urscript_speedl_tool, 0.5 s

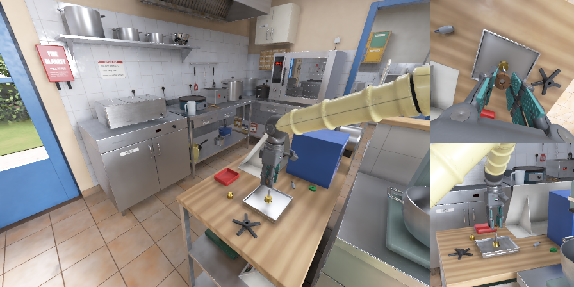R 222 432 575, 0 100 0, -64 0 -77, 29. Base. Camera 552, 0 42 91, 100 0 0

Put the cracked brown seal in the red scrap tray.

speedl(in_tool([-0.218, -0.025, 0.007, 0.00, 0.00, 0.06]), a=5)
rq_move(203)
set_base([0.000, 0.000, 0.000])
